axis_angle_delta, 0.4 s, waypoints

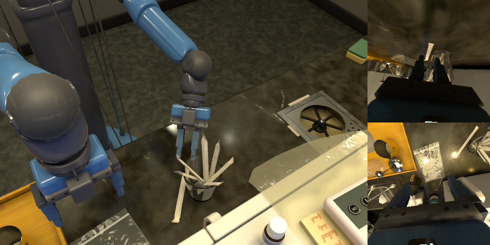R 627 -116 269, 0 0 -100, 0 100 0, 94. L 505 144 61, 53 -45 -72, 65 76 0, 26. Camera 930 -113 768, -56 33 -76, 51 86 0

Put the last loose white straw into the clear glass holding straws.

right position: 0.0 0.0 0.0
left position: 0.9 -0.7 -3.2; rotation: 0.18 0.14 0.97 0.2
